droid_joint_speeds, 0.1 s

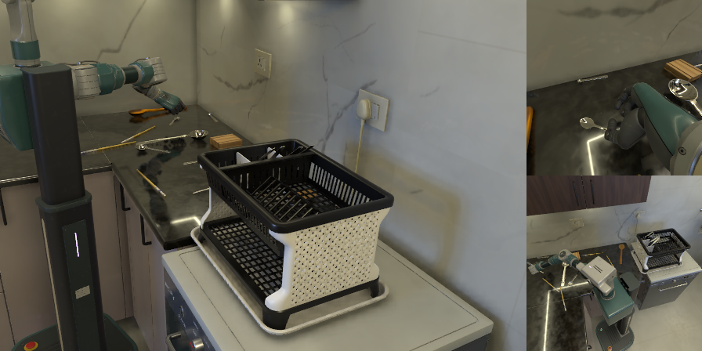R joints 79 74 -104 57 49 -73 155, 442 -770 63, 36 -46 -81, -80 -61 -1, 11, tips 18 29 106, 18 65 108, 6 43 74, -10 40 66, -21 39 60. Torso joints 720. Base. Camera -1473 499 761, 65 -64 -41, -68 -73 4

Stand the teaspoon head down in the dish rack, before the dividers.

[0.00, 0.00, 0.00, 0.00, 0.00, 0.00, 0.00, 0.89, 0.000, 0.000, 0.000, 0.000, 0.000, 0.000, 0.000, 0.000, 0.000, 0.000, 0.000, 0.000, 0.000, 0.000, 0.000, 0.000, 0.007, -0.014, 0.06]
